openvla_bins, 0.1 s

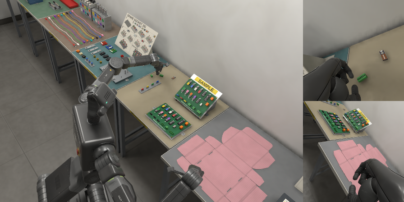R 190 396 1310, -5 71 71, 40 -63 66, 5, tips 18 32 107, 18 61 108, 7 44 75, -10 40 66, -21 39 59. L 62 -223 2084, -5 71 70, -41 63 -67, 8, tips 17 -30 107, 18 -64 108, 7 -43 74, -10 -41 66, -21 -39 60. Base. Camera 1346, 5 -71 -70

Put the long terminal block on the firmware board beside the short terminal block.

128 128 128 128 128 128 15 128 128 128 128 128 128 128 128 128 128 128 128 128 128 128 128 127 129 128 128 128 22 128 128 128 128 128 128 128 128 128 128 128 128 128 128 128 128 128 128
